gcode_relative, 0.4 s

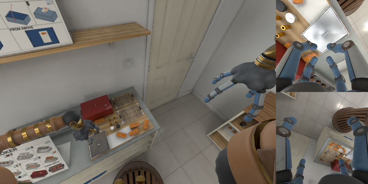R 356 -481 529, 0 0 -100, 0 100 0, 195, tips 0 -110 179, 109 0 179, 0 109 179, -109 0 179. L 410 312 127, 1 0 -100, -92 -40 -1, 50, tips 0 35 179, 34 0 179, 0 -35 179, -34 0 179. Base. Camera 112 -11 906, 66 -8 -75, -12 -99 0

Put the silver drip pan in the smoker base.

T1 G91 G1 X-0.1 Y-0.4 Z-0.1
T2 G91 G1 X-18.5 Y-27.2 Z-47.7 A0.1 B0.0 C-3.1 S50.2
